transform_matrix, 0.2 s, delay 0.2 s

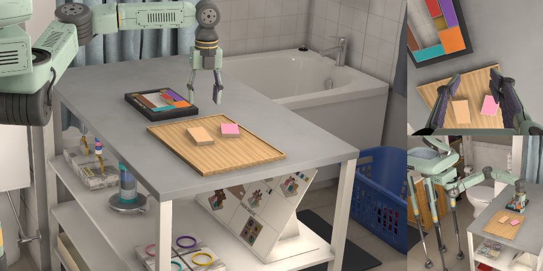R 785 170 73, 0 0 -100, 96 -27 0, 61. Base. Camera -120 -1435 745, 45 80 -39, 88 -48 4
matrix: 0.270 0.963 0.003 0.785 0.963 -0.270 0.001 0.170 0.002 0.002 -1.000 0.073; gripper: 0.061
base: 0.000 0.000 0.000

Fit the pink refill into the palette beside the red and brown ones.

matrix: 0.405 0.914 0.001 0.794 0.914 -0.405 -0.006 0.067 -0.005 0.003 -1.000 0.070
